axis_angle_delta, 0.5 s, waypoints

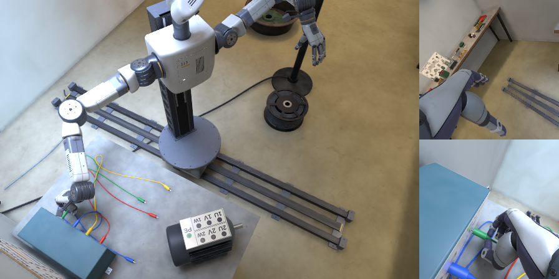R 348 -781 50, 14 -25 -96, -87 -50 0, 0, tips 18 34 106, 19 54 109, 6 43 74, -10 40 66, -22 39 60. L 429 401 388, 0 0 -100, -100 0 0, 96, tips 15 12 123, 21 -106 124, 4 -106 125, -13 -107 122, -28 -104 102. Base. Camera 1029 -493 1289, -44 29 -85, 55 83 -1

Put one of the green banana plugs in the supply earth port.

right position: 0.8 -1.3 -0.3; thumb: 0.2 1.8 -0.9; index: 0.3 -1.5 -1.1; middle: 0.0 0.0 -0.5; ring: 0.0 0.0 -0.5; little: 0.2 0.0 -0.4
left position: 0.0 0.0 0.0
base: 0.0 0.0 0.0
